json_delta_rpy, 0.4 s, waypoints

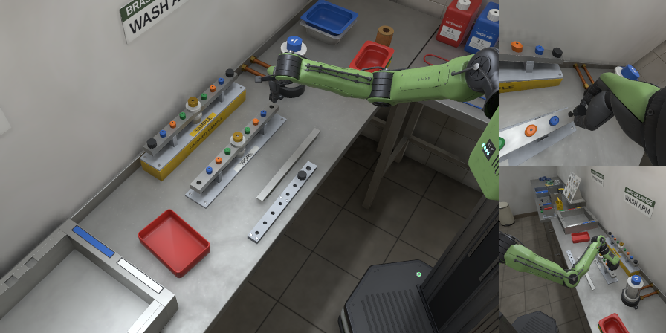R 491 -535 124, 0 0 -100, -3 -100 0, 12, tips 15 28 124, 16 64 125, 6 45 62, -10 43 55. Base. Camera 736 567 1183, -10 -61 -79, -99 14 1

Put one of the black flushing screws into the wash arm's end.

{"arm": {"position": {"x": 2.0, "y": -9.0, "z": -9.9}, "rotation": {"roll": 0.0, "pitch": 0.1, "yaw": 0.7}, "grip": 0.00, "thumb": {"thumb_x": 1.0, "thumb_y": 14.5, "thumb_z": -3.8}, "index": {"index_x": 1.8, "index_y": -14.0, "index_z": -4.1}, "middle": {"middle_x": 0.0, "middle_y": 0.1, "middle_z": 0.1}, "ring": {"ring_x": 0.0, "ring_y": -0.8, "ring_z": 0.6}}, "base": {"forward": -0.2, "left": 0.0, "turn_left": 0.0}}
